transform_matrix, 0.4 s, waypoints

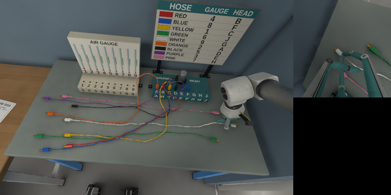R 541 -615 45, -1 -43 -90, 2 90 -43, 33, tips 0 53 154, 7 3 199, -8 2 200. Base. Camera 236 -191 692, 54 -1 -84, 7 -100 6
matrix: -1.000 0.017 -0.005 0.541 0.018 0.904 -0.428 -0.615 -0.002 -0.428 -0.904 0.045; gripper: 0.033; thumb: 0.000 0.053 0.154; index: 0.007 0.003 0.199; middle: -0.008 0.002 0.200
base: 0.000 0.000 0.000

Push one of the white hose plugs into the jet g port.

matrix: -0.942 0.335 0.017 0.574 0.335 0.942 0.032 -0.582 -0.005 0.036 -0.999 0.103; gripper: 0.030; thumb: 0.000 0.054 0.154; index: -0.006 0.002 0.195; middle: 0.005 0.001 0.196
